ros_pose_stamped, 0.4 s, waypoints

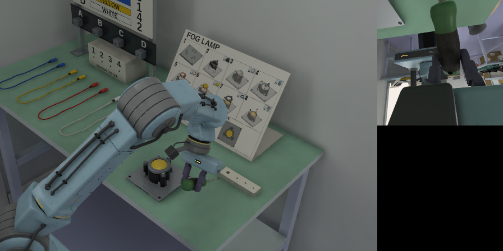R 478 -106 921, -45 -8 -89, 13 -99 2, 32. Base. Camera -241 -696 1807, 62 51 -60, 66 -75 5
pose: {position: {x: 0.4777, y: -0.1059, z: 0.9210}, orientation: {x: 0.970, y: 0.061, z: -0.233, w: 0.025}}
gripper: {position: 0.0325}
base: {forward: 0.0000, left: 0.0000, turn_left: 0.000}

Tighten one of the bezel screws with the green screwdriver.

pose: {position: {x: 0.5052, y: -0.1142, z: 0.9648}, orientation: {x: 0.876, y: 0.238, z: -0.401, w: 0.123}}
gripper: {position: 0.0199}
base: {forward: -0.0002, left: 0.0000, turn_left: 0.000}
